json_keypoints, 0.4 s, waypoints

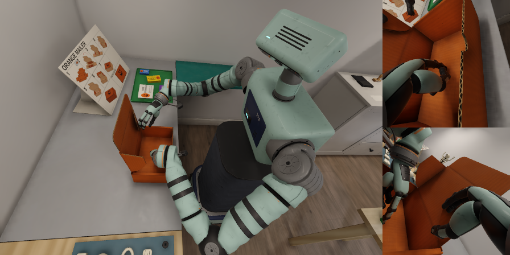R 527 -65 887, 35 46 -82, 49 65 57, 39, tips 13 14 105, 18 65 105, 4 67 106. L 472 60 776, -9 10 -99, -61 78 13, 0, tips 27 -66 79, 24 -93 102, 5 -33 53. Base. Camera 454 410 1486, -16 -61 -78, -99 7 14
{"right": {"points": [485.0, -119.8, 985.3, 512.1, -84.4, 870.1, 541.3, -45.9, 903.9], "thumb": [12.7, 14.2, 104.6], "index": [17.9, 64.8, 105.3], "middle": [3.8, 66.8, 105.5]}, "left": {"points": [482.9, 47.8, 895.3, 466.2, 67.7, 777.7, 478.5, 52.1, 775.0], "thumb": [27.2, -65.8, 79.5], "index": [24.4, -93.5, 101.6], "middle": [4.6, -33.4, 53.3]}, "base": [0.0, 0.0, 0.000]}

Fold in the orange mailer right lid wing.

{"right": {"points": [481.2, -172.5, 983.1, 490.9, -147.7, 855.7, 520.6, -70.4, 912.8], "thumb": [12.7, -13.8, 101.9], "index": [18.0, 92.1, 102.6], "middle": [2.7, 107.0, 97.9]}, "left": {"points": [484.1, 44.1, 886.3, 464.7, 67.8, 769.8, 476.8, 52.3, 766.3], "thumb": [27.9, -65.4, 80.0], "index": [26.3, -87.4, 103.5], "middle": [4.6, -33.5, 53.3]}, "base": [0.1, 0.0, 0.000]}
